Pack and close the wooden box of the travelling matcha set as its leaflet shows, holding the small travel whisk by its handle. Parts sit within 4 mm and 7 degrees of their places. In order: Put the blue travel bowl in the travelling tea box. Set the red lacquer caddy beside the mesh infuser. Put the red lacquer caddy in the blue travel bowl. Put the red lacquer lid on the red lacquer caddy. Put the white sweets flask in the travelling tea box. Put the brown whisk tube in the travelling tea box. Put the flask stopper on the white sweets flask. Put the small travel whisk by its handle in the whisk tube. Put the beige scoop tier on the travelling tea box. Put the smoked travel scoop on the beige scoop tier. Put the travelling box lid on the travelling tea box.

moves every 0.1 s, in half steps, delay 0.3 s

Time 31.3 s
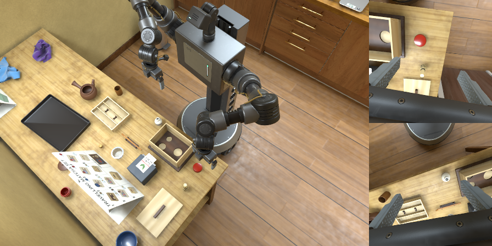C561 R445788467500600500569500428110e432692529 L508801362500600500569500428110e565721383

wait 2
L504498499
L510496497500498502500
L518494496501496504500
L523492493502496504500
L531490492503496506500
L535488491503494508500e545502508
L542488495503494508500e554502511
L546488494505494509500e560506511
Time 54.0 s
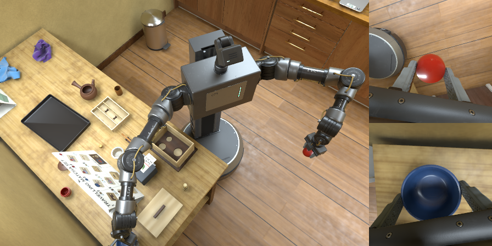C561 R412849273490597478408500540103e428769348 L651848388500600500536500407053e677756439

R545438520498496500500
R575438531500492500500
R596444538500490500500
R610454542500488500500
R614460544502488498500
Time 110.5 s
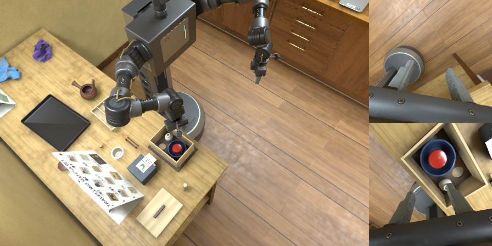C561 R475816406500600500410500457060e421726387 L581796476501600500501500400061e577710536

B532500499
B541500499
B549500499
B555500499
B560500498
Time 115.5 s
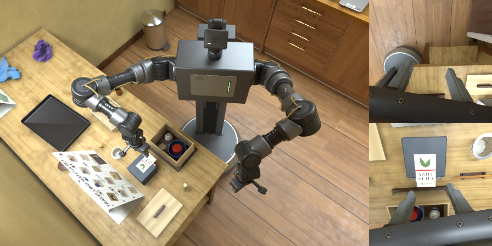C561 R423816383500600500417500556060e377726424 L538796327501600500415500448061e583710360

B500500422
B500500425
B500500429
B500500432
B500500437
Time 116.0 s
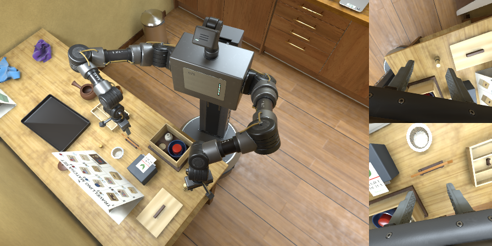C561 R400816418500600500438500578060e369726469 L493796330500600499403500476061e547710347

R502498498 B500500441
B500500446
B500500450
L502500498 B500500456
B500500461
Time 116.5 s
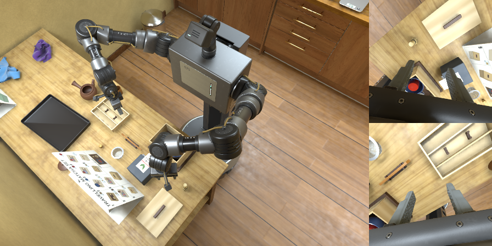C561 R390816448500600500458500591060e372726504 L459796341500600499400500499061e517710345

B500500468
R502500498 L502500500 B500500474
B500500480
L504500498 B500500486
R500500498 B500500493
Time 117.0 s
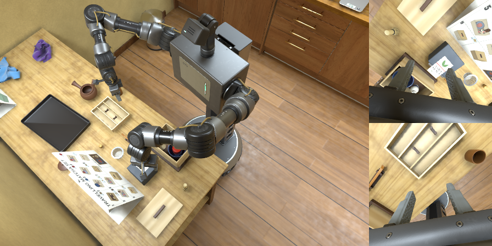C561 R388816468500600500472500596060e377726525 L441796352500600499401500514061e500710347

hold
hold
hold
hold
hold
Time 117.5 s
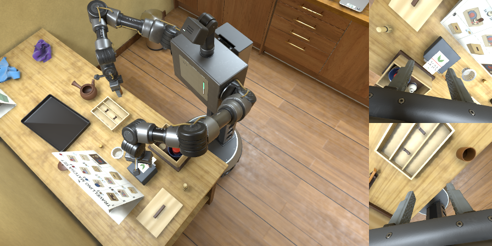C561 R388816472500600500475500597060e379726528 L437796354500600499402500518061e497710347

R493504511
R487508526
R474522548
R462536565
R454550579500502500500
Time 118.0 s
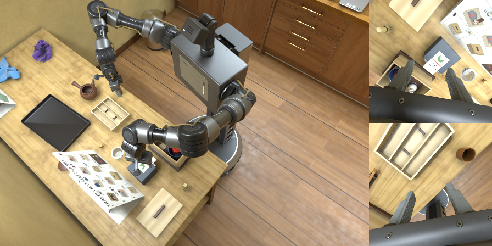C561 R387817474500600500475500597060e379727530 L437796354500600499402500518061e497710347

R454556584
R458560582500502500500e518542574
R465560573
R477562555500502502500
R486558534
